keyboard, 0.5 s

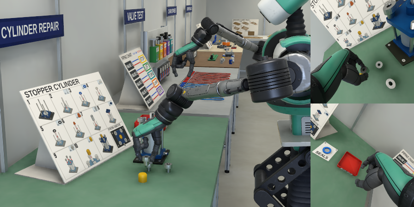R 113 294 1867, 0 100 0, -98 0 21, 23, tips 15 20 124, 15 73 125, 6 44 75, -10 40 66, -22 39 60. L -28 463 1323, 0 100 -1, 98 0 -20, 10, tips 15 -29 124, 15 -63 125, 7 -45 63, -10 -43 56, -22 -42 51. Base. Camera 525, 0 22 98, 100 0 0

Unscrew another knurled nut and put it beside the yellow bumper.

R> x1 L> d1 f24 e1 x10
